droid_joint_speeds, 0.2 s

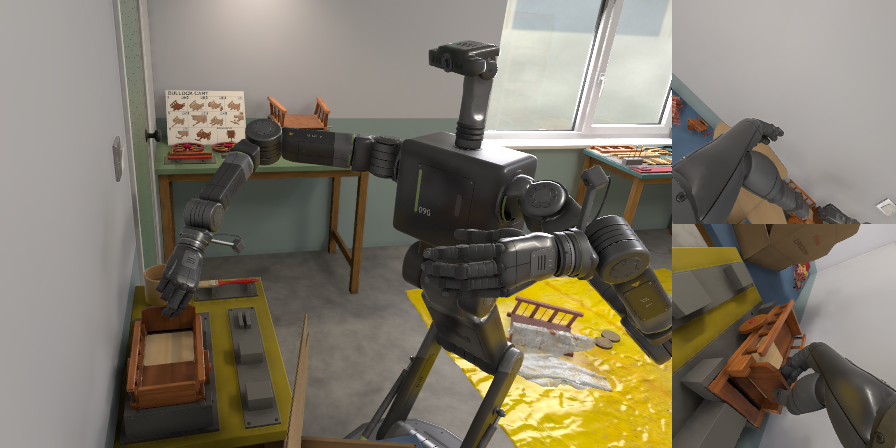R joints 97 50 -117 80 99 -22 -44, 627 -289 120, 46 -22 -86, 48 88 3, 2, tips 15 37 124, 23 54 125, 5 54 125, -10 43 56, -22 42 51. L joints 47 62 -8 101 100 -52 61, 510 294 470, 24 -95 -19, -97 -23 -8, 96, tips 15 12 123, 21 -106 124, 4 -106 125, -13 -107 122, -28 -104 102. Torso joints 356. Base. Camera 1104 641 789, -66 -63 -41, -71 71 6

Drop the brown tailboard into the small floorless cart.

[-0.06, -0.01, 0.01, -0.03, 0.00, 0.04, -0.02, 1.00, 0.000, 0.000, 0.000, 0.000, 0.000, 0.000, 0.000, 0.000, 0.000, 0.000, 0.000, 0.000, 0.000, 0.000, 0.000, 0.00, 0.00, 0.00, 0.00, 0.00, 0.00, 0.00, 0.00, 0.000, 0.000, 0.000, 0.000, 0.000, 0.000, 0.000, 0.000, 0.000, 0.000, 0.000, 0.000, 0.000, 0.000, 0.000, 0.000, 0.000, 0.000, 0.00]
